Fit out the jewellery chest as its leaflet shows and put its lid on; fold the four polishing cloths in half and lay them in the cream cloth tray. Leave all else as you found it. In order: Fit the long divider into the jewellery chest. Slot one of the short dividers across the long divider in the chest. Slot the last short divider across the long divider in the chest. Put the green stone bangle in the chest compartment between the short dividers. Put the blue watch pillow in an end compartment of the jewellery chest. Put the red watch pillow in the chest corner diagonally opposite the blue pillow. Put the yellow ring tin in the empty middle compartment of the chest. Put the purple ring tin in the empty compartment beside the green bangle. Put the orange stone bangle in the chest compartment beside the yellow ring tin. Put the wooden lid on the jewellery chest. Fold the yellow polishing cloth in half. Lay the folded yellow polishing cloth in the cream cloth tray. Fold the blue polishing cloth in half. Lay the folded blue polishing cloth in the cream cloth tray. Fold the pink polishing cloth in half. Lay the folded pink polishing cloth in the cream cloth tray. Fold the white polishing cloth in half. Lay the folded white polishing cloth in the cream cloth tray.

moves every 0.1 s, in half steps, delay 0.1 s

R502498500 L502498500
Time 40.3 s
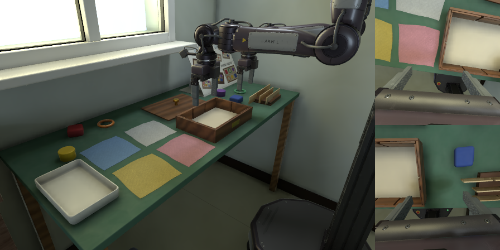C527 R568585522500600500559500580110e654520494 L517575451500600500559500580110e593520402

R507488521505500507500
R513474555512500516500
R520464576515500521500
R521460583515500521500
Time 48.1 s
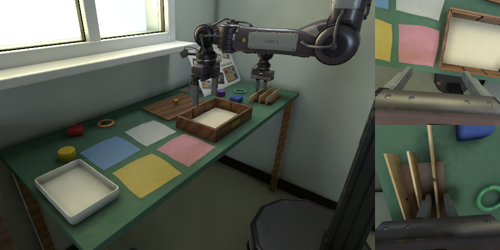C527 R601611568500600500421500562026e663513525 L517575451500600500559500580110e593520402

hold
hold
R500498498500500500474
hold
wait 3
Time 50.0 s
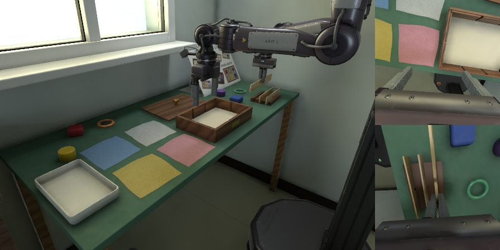C527 R601593568500600500421500562004e665515520 L517575451500600500559500580110e593520402

hold
hold
hold
hold
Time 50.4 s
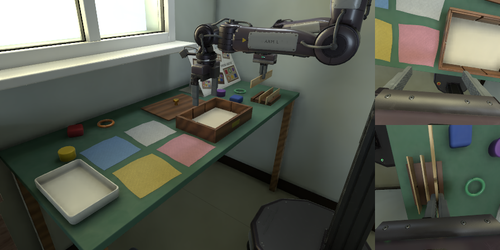C527 R601589568500600500421500562004e663515519 L517575451500600500559500580110e593520402

R500498498
L502498498
L504498499 B501501500
L506500499 B502502500
L508500499 B503503500
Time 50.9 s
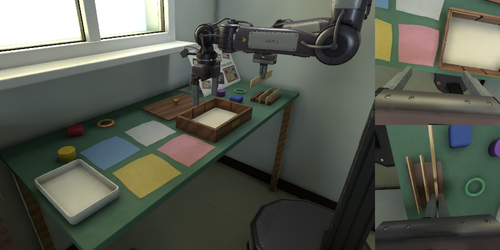C527 R601589568500600500421500562004e663515519 L517575451500600500559500580110e593520402

L512500498 B504504500
L514500498 B505505500
L516500499 B506506500
L518498501 B507506500
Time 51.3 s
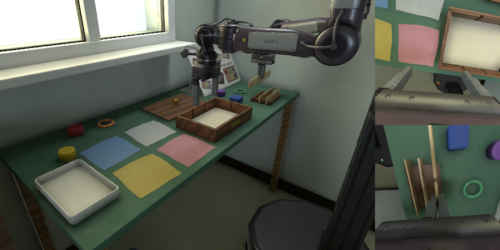C527 R598589567500600500421500562004e661515518 L517575451500600500559500580110e592520400

L522498502 B508507500
L524500502 B508508500
L524500502 B509509500
L526500500 B509510500
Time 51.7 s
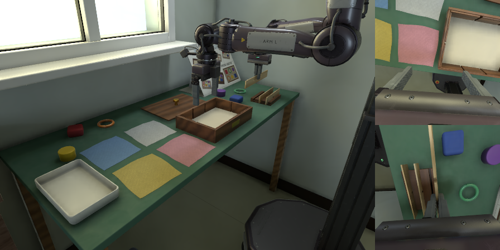C527 R594590567500600500421500562004e656515518 L517575452500600500559500580110e590520397

L528500501 B510510500
L530500501 B511510500
L532498501 B511511500
L532498505 B511511500
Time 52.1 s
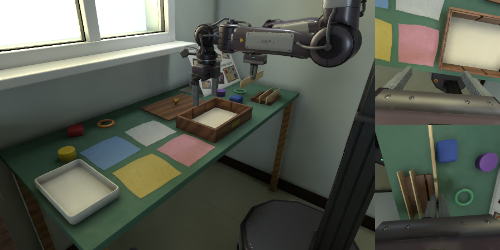C527 R587589566500600500421500562004e650515517 L517575451500600500559500580110e586519393

L534500504 B512511500
L534500502 B512511501
L532500501 B512512500
L532500503 B512512500
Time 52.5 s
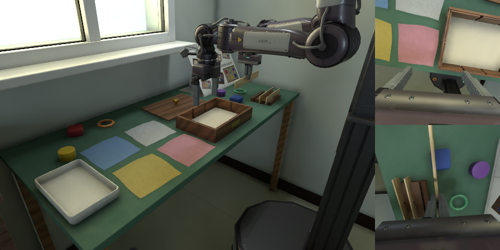C527 R580589565500600500421500562004e643515516 L517575452500600500559500581110e582518389

L534498504 B512512500
L532498503 B511511500
L532500503 B511511500
L532500501 B511510500
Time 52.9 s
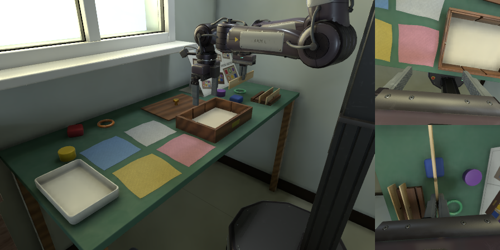C527 R573589564500600500421500562004e636515515 L517575452500600500559500581110e576517384

L530498503 B510510500
L528500503 B510510500
L526500500 B509509500
L524498500 B509508500
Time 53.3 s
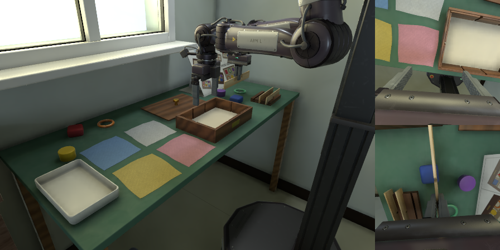C527 R567589563500600500421500562004e629515514 L517575452500600500559500580110e570516379

L522498502 B508508500
L520500501 B507507500
L518500501 B506506500
L516498501 B505505500
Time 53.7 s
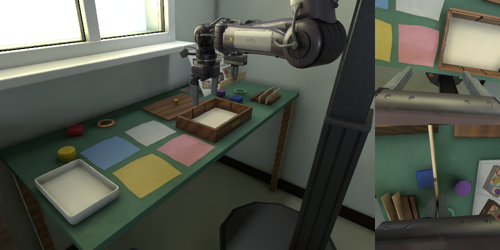C527 R562589562500600500421500562004e624515513 L517575452500600500559500580110e565516376

L514498500 B504504500
L510500500 B503503500
L506500499 B503503500
L504500499
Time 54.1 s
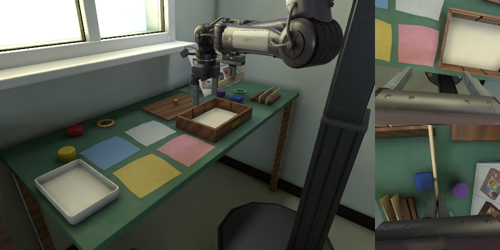C527 R560589562500600500421500562004e622515513 L517575452500600500559500580110e562515374

hold
hold
L502498498
hold
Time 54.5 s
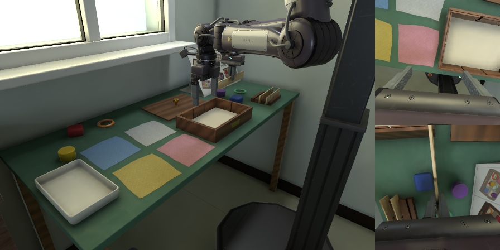C527 R559589562500600500421500562004e621515513 L517575452500600500559500580110e562515374

hold
hold
R488498462
R474498425500502500500
R470498410
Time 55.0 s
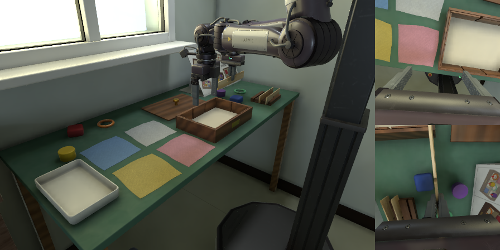C527 R558589559500600499421500562004e621516511 L517575452500600500559500580110e562515374

R470498412
R470500412500502500500
R470500414
R472500414
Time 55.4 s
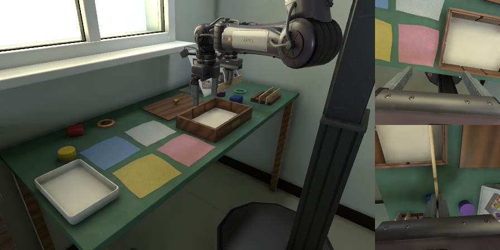C527 R551589540500600500422500563004e622518502 L517575452500600500559500580110e562515374

R470498414
R470498414500502500500
R470498414
R470500414
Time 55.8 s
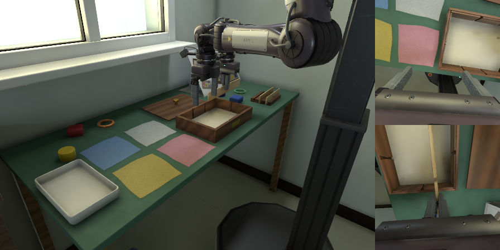C527 R545589521500600500423500564004e623519497 L517575452500600500559500580110e562515374

R472500414500502500500
R471502416
R469506418
R467520428
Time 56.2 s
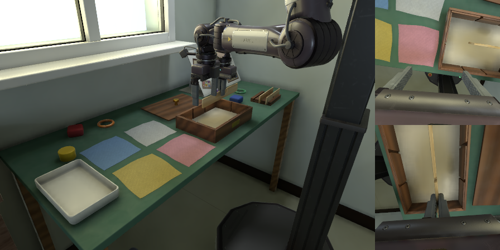C527 R538590503501600500424500564004e621519496 L517575452500600500559500580110e562515374

R469532442
R481524468500502502500
hold
R502500498
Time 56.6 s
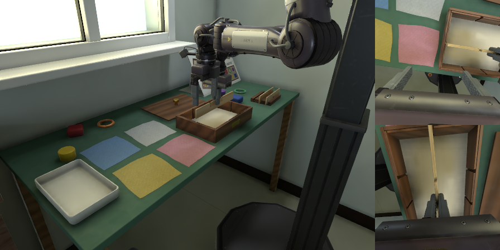C527 R531595490500600500424500565004e615519498 L517575452500600500559500580110e562515374

hold
hold
R504500501
R506504501
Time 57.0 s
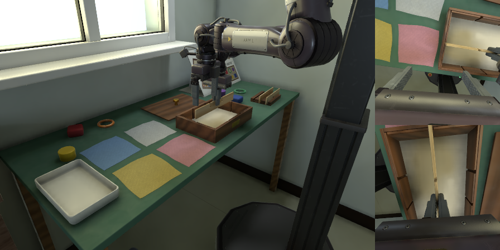C527 R531595490500600500424500565004e616519498 L517575452500600500559500580110e562515374

R504506501
R502506500
R502506500
R502506498
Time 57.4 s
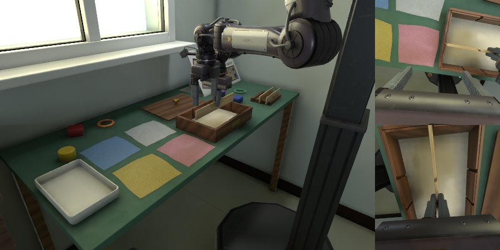C527 R532597490500600500424500565004e616519499 L517575452500600500559500580110e562515374

R500508498
R500508500
R502508500
R502508498
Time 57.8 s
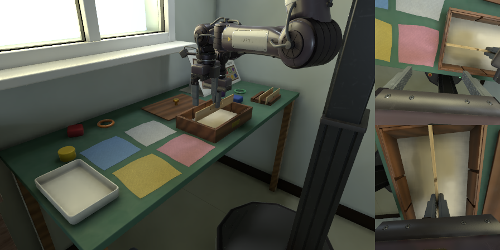C527 R532599491500600500424500565004e615519500 L517575452500600500559500580110e562515374

R504510499
R504510501
hold
hold
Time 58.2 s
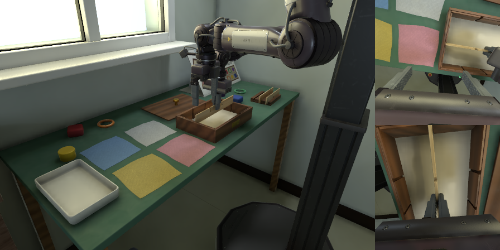C527 R532601490500600500424500565004e615519501 L517575452500600500559500580110e562515374

hold
R502508500
R502514500
R502516500
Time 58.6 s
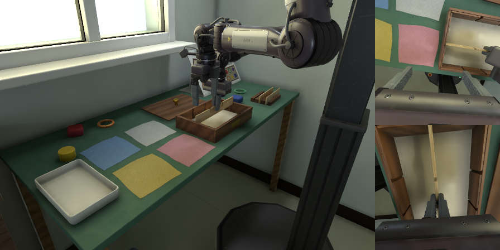C527 R532602490500600500424500565004e614519501 L517575452500600500559500580110e562515374

R502516500
R502516500
R502516500
R504516501
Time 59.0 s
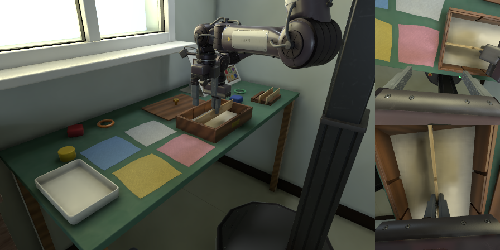C527 R532606490500600500424500565004e613518502 L517575452500600500559500580110e562515374

R502516500
R502514500
R502510500
R504508501
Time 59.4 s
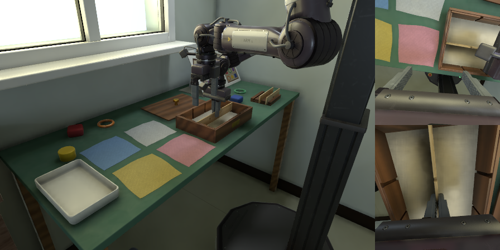C527 R532609490500600500424500565004e612518503 L517575452500600500559500580110e562515374

R504506501
hold
hold
R502500500
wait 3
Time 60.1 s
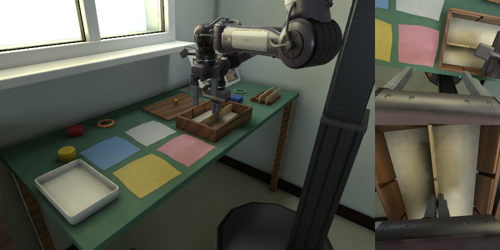C527 R532610490499600500424500565004e611518503 L517575452500600500559500580110e562515374

R502502500
R502504500
R502504500
hold
hold
R502502500502500498520
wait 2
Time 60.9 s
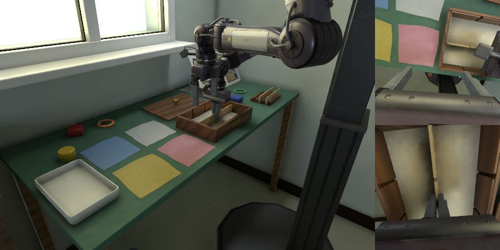C527 R532611490500600500424500565004e611518503 L517575452500600500559500580110e562515374

hold
hold
hold
hold
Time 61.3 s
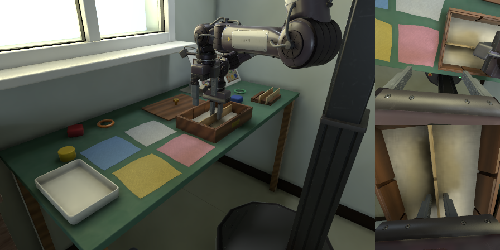C527 R532611491500600500424500565024e611518503 L517575452500600500559500580110e562515374

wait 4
R502500498
R504500501
R504500501
hold
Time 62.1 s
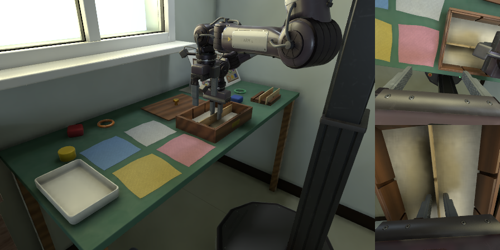C527 R532611491500600500424500565024e611518503 L517575452500600500559500580110e562515374

hold
R500460498
R502422498
R507414505
R516426513
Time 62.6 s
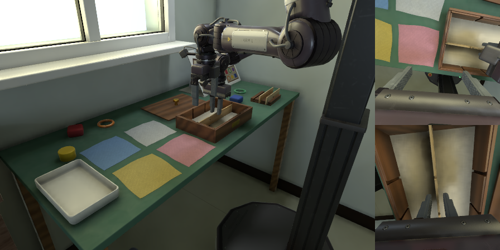C527 R532603490500600500424500565024e614518501 L517575452500600500559500580110e562515374

R532448528
R549474545
R562490557500498498500
R567498562
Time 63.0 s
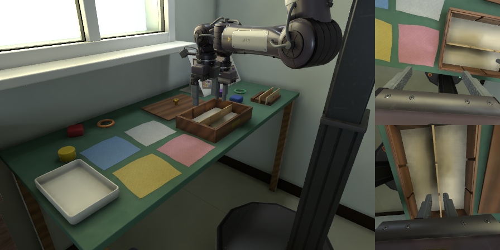C527 R538591496500600500424500565024e623519497 L517575452500600500559500580110e562515374

R569500562500498500500
R569500562
R567498562
R567498562
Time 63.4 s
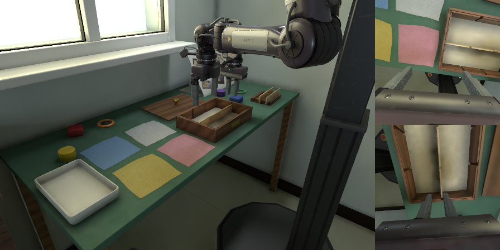C527 R553591510500600500423500564024e634517496 L517575452500600500559500580110e562515374

R567500562500498500500
R567500562e530490501
R567500562e528490503
R567500562e529488511
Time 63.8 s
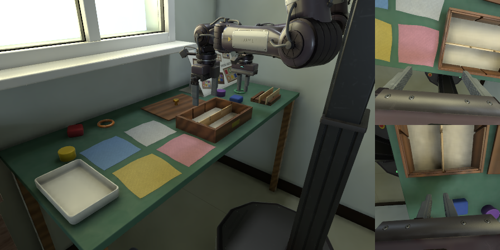C527 R567591524500600500423500563024e642515496 L517575452500600500559500580110e562515374

R567498562500498500500e528484517
R567498560
R565500559
R567500560
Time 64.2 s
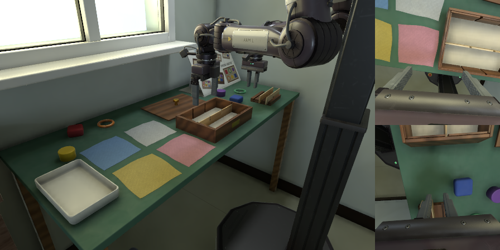C527 R582591538500600500422500563024e649512500 L517575452500600500559500580110e562515374

R567498562
R567498562500498498500e523482522
R565498559e519482521
R563498559e520480524
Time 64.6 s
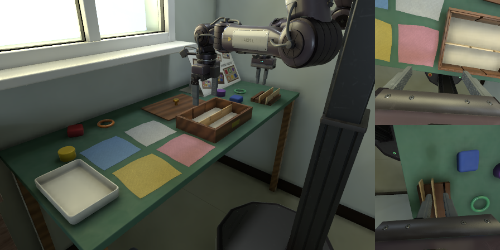C527 R597591552500600500422500562024e655507505 L517575452500600500559500580110e562515374

R562504557502498500500e518482523
R555516550
R538540531
R518558515
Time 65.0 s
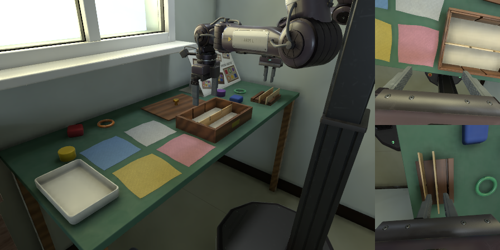C527 R610593565500600500421500561024e659503510 L517575452500600500559500580110e562516374

R506558503
R502548500
R501544496
R501540496
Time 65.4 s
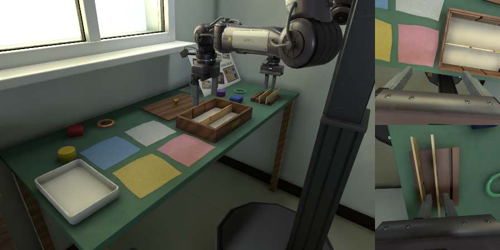C527 R613605567500600500421500561024e656504512 L517575452500600500559500580110e562516374

R500524498
hold
hold
hold
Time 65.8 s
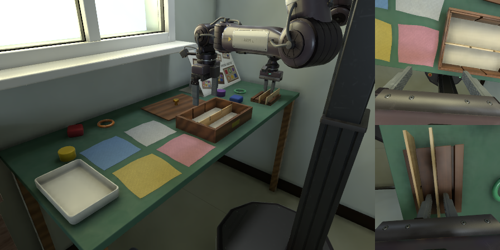C527 R612611567500600500421500561024e654505513 L517575452500600500559500580110e562515374

hold
hold
R499498496
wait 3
R500496498500500500476
hold
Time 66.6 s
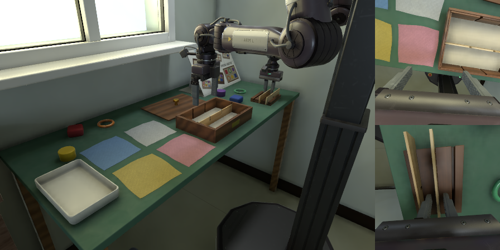C527 R612611567500600500421500561024e654505513 L517575452500600500559500580110e562516374

R500498498
hold
hold
hold
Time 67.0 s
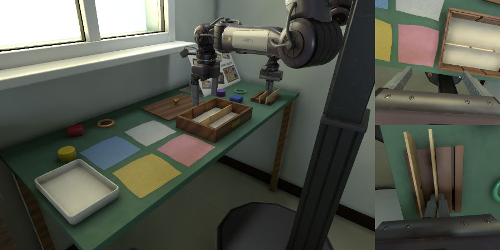C527 R612611567500600500421500561005e654505513 L517575452500600500559500580110e562516374

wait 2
R500488498
R500480498
R500476498
R500470498
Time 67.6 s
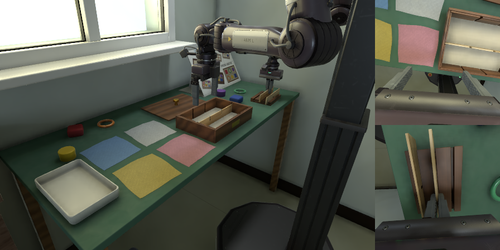C527 R612609567500600500421500561004e655505513 L517575452500600500559500580110e562516374

R501448496e512496490
R499426496
R492430487500506500500
R483446479500514500500
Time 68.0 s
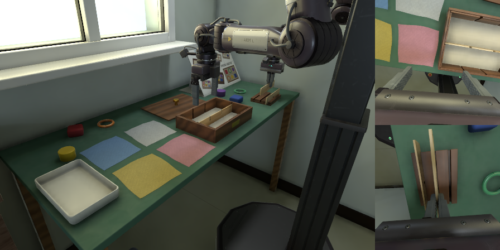C527 R612598567500600500421500561004e658503511 L517575452500600500559500580110e562515374

R469472465498522500500
R457490454498530500500
R452498449500532500500
R454498450500532500500e474526459
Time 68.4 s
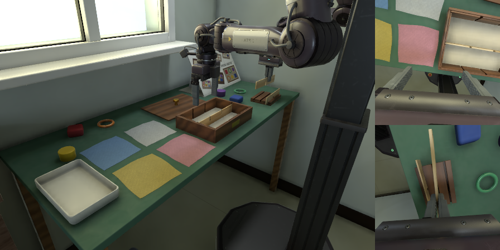C527 R606591560500600500432500573004e657506506 L517575452500600500559500580110e562515374

R454498450500532500500
R454498450500534500500
R454500450500534500500
R454500450500532500500
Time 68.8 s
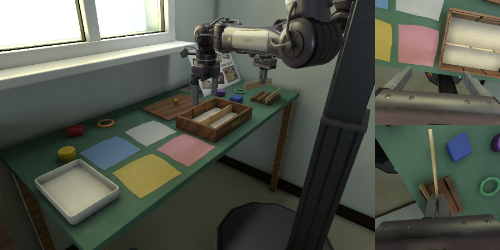C527 R595591549500600500452500588004e651511497 L517575452500600500559500580110e562515374

R454498448500532500500
R454498448500532500500
R454500448502532500500
R456500450502532500500
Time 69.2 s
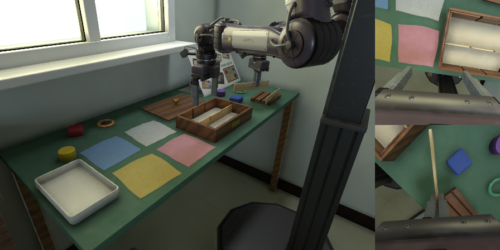C527 R585591539500600500475501597004e646514489 L517575452500600500559500580110e562515374

R456498450500532502500
R453498452500532502500
R453498452500532500500
R454500450500532500500
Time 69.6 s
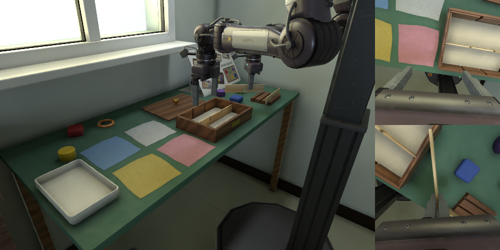C527 R575591528500600500500500600004e644515484 L517575452500600500559500580110e562515374

R454500450500532502500
R456498450500532502500
R456498450500534500500
R453498452500534500500
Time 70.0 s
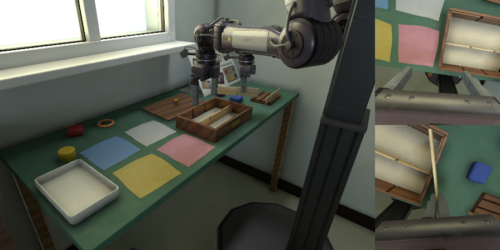C527 R566591519500600500522500598004e642515483 L517575452500600500559500580110e562515374

R455500452500532500500
R454500450500532500500
R456500450500532500500
R455500452502530502500
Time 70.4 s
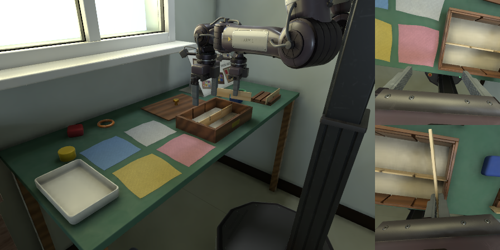C527 R554591507501600500549500587004e638517485 L517575452500600500559500580110e562515374

R458514450500524502500
R465526456500516500500
R478520472500508500500
hold
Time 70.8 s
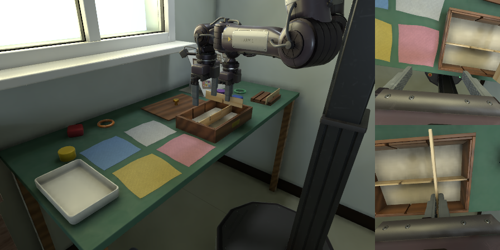C527 R545594496500600500564500577004e632518488 L517575452500600500559500580110e562515374

hold
hold
hold
R500504498
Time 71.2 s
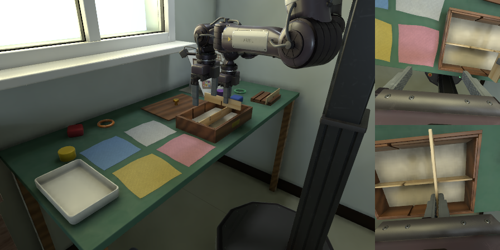C527 R544595495500600500565500576004e631519489 L517575452500600500559500580110e562515374

R500510498
R500510500
R502510500
R502510498
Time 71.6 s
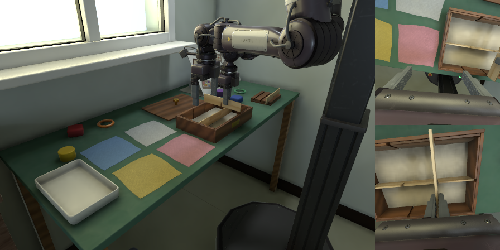C527 R543597495500600500565500576004e630519489 L517575452500600500559500580110e562515374

R502510498
R502510500
R502510500
R500510498
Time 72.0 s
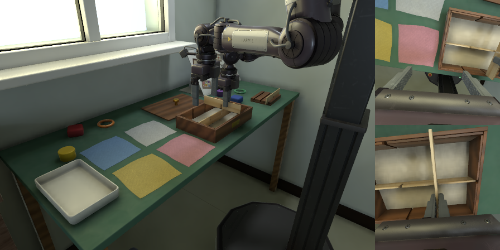C527 R543599495500600500565500576004e630519489 L517575452500600500559500580110e562515374

R502510498
R502510500
R500510500
R500506500
